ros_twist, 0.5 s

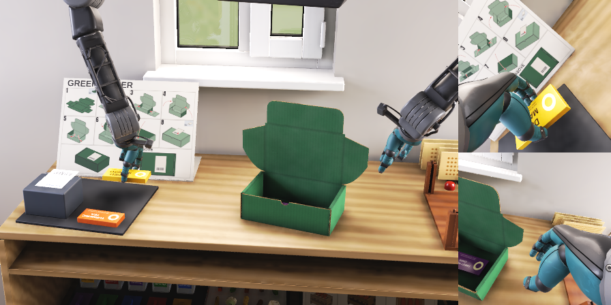R -53 -278 204, 3 37 -93, 100 -7 0, 40, tips 15 20 124, 24 74 125, 6 74 125, -10 40 66. L -39 427 67, -2 24 -97, -99 -11 0, 52, tips 15 -14 125, 23 -81 125, 6 -80 125, -10 -40 63. Base. Camera -1631 -409 867, 88 29 -38, 32 -95 1

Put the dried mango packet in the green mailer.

right_twist: {linear: {x: 0.000, y: 0.000, z: 0.000}, angular: {x: 0.00, y: 0.00, z: 0.00}}
right_gripper: {position: 0.040}
right_thumb: {thumb_x: 0.000, thumb_y: 0.000, thumb_z: 0.000}
right_index: {index_x: 0.000, index_y: 0.000, index_z: 0.000}
right_middle: {middle_x: 0.000, middle_y: 0.000, middle_z: 0.000}
right_ring: {ring_x: 0.000, ring_y: 0.000, ring_z: 0.000}
left_twist: {linear: {x: 0.007, y: -0.221, z: 0.130}, angular: {x: -0.01, y: -0.01, z: -0.11}}
left_gripper: {position: 0.037}
left_thumb: {thumb_x: 0.000, thumb_y: 0.000, thumb_z: 0.000}
left_index: {index_x: 0.000, index_y: 0.000, index_z: 0.000}
left_middle: {middle_x: 0.000, middle_y: 0.000, middle_z: 0.000}
left_ring: {ring_x: 0.000, ring_y: 0.000, ring_z: -0.005}
cmd_vel: {linear: {x: 0.000, y: 0.000}, angular: {z: 0.000}}
